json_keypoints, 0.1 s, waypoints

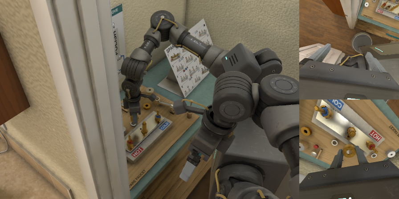R 484 -214 144, 0 0 -100, -36 93 0, 39. L 196 244 554, 21 2 -98, -36 -93 -10, 110. Base. Camera 217 658 1129, 16 -70 -69, -98 -21 0
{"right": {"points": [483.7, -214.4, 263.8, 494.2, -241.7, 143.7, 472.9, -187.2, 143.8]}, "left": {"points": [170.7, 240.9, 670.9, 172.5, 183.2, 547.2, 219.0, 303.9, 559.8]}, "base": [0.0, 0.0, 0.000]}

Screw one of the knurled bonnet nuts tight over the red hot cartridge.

{"right": {"points": [484.0, -148.8, 276.8, 496.5, -168.8, 156.7, 470.8, -127.5, 157.0]}, "left": {"points": [170.8, 241.1, 671.1, 171.9, 183.2, 547.5, 218.5, 304.0, 559.8]}}
